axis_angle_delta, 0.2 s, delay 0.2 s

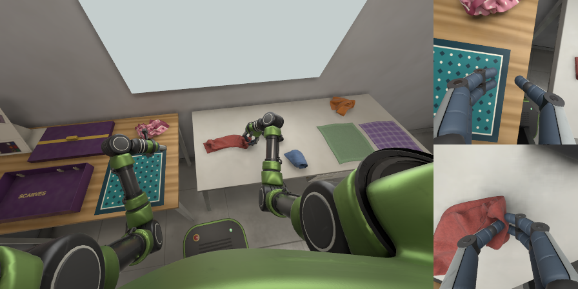R 562 -305 836, 0 0 -100, -65 -76 0, 0, tips 0 -10 145, 12 6 147, -12 5 147. L 538 215 932, 39 1 -92, 1 -100 0, 30, tips 0 24 145, 12 -23 146, -12 -23 147. Base. Head -11 57. Camera 102 -13 1589, 53 -10 -84, -19 -98 0

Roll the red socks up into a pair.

right position: -0.2 -1.2 0.0; rotation: -0.80 0.59 -0.09 0.1; thumb: 0.0 2.6 -1.5; index: 0.0 -2.1 -1.2; middle: 0.0 -2.1 -1.1
left position: 0.0 0.0 0.0; gripper: 3.0; thumb: 0.0 0.0 0.0; index: 0.0 0.0 0.0; middle: 0.0 0.0 0.0
base: 0.0 0.0 0.0
